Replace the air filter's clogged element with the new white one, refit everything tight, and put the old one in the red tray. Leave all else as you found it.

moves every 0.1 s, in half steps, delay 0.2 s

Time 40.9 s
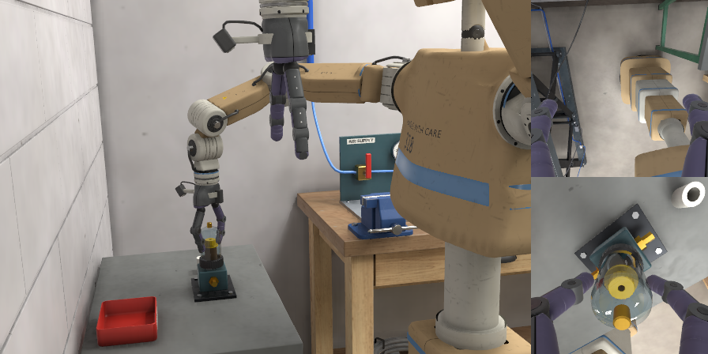C512 R462620621500600500556500583054t500465646i500535647e511526632 L507532450500600500482500598126t500575646i500426647e564466442

R504498497500604500500
R504496497500604500500
R504496500500604500500e496502494
R504496500500606500500
R504496497500606500500e497498492
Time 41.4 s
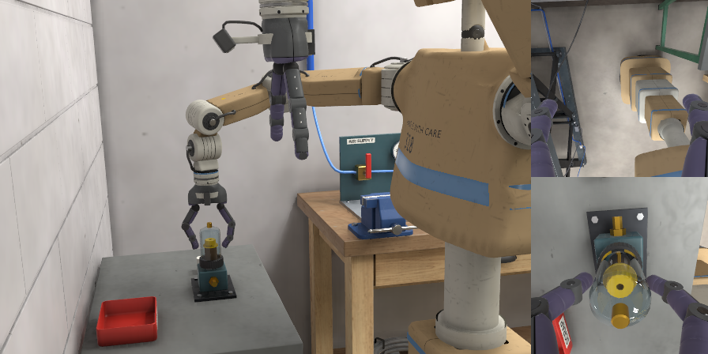C512 R462620621500600500599500487055t500464646i500535647e511530632 L506532450500600500482500598126t500575646i500426647e564466442

R504498497500604500500
R504496497500606500500e496500494
R504496500500606500500
R503494499500606500500e495500493
R505496498500606500500
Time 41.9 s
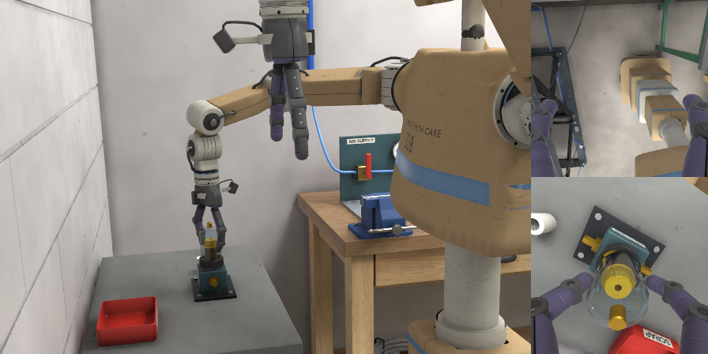C512 R462620621500600500542500409055t500464646i500535647e511530633 L506532450500600500482500598126t500575646i500426647e564466442

R504496497500606500500e495502493
R505498498500602500500
R504496497500604500500e497498492
R505496498500608500500
R504496497500606500500e495498491
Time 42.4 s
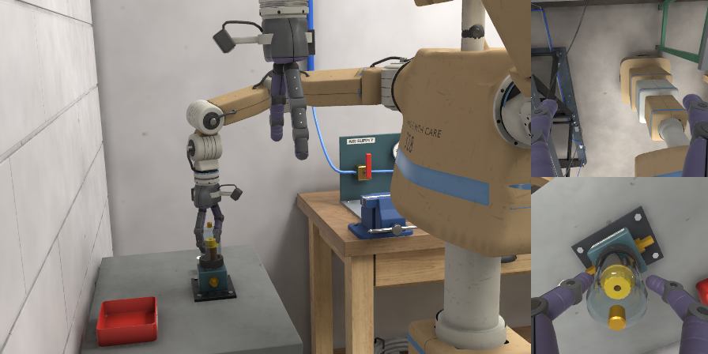C512 R462620621500600500446500416055t500464646i500535647e511530633 L506532450500600500482500598126t500575646i500426647e564466442

R504498500498606499500
R503496499500604500500e495502491
R505496498500604500500e494498495
R504494497500606500500
R503496499500606500500
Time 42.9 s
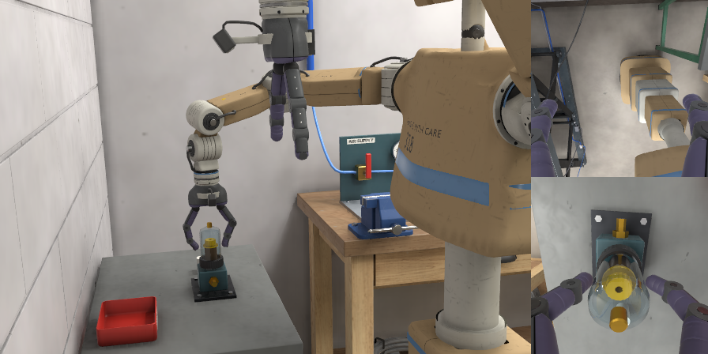C512 R462620621500600500400500501055t500464646i500535647e511530632 L506532450500600500482500598126t500575646i500426647e564466442

R505498498500600500500
R505496498500580500500
R504496497500558500500e497500492
R504496497502550501500
R504496497502546501500e499522493
